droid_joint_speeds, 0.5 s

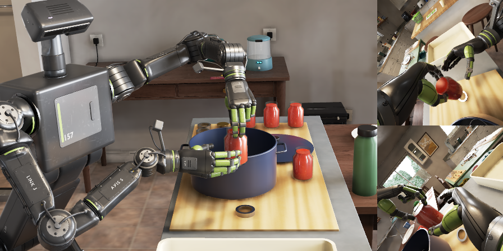R joints 41 10 -65 108 -10 -42 136, 462 191 1033, 15 98 -9, 99 -15 0, 86, tips 15 -4 124, 21 97 125, 4 97 125, -13 97 121, -27 95 107. L joints 124 67 -113 108 109 -58 -8, 465 254 1076, 0 0 -100, -70 71 -1, 44, tips 15 -18 124, 24 -77 126, 6 -77 125, -10 -43 56, -22 -42 51. Torso joints 412. Base. Camera 1293 -1065 1634, -57 75 -33, 81 59 -5

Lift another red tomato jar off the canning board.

[0.00, 0.00, 0.00, 0.00, 0.00, 0.00, 0.00, 0.11, 0.000, 0.000, 0.000, 0.000, 0.000, 0.000, 0.000, 0.000, 0.000, 0.000, 0.000, 0.000, 0.000, 0.000, 0.000, 0.00, 0.00, 0.00, 0.00, 0.00, 0.00, 0.00, 0.70, 0.000, 0.000, 0.000, 0.000, 0.000, 0.000, 0.000, 0.000, 0.000, 0.000, 0.000, 0.000, 0.000, 0.000, 0.000, 0.000, 0.000, 0.000, 0.000]
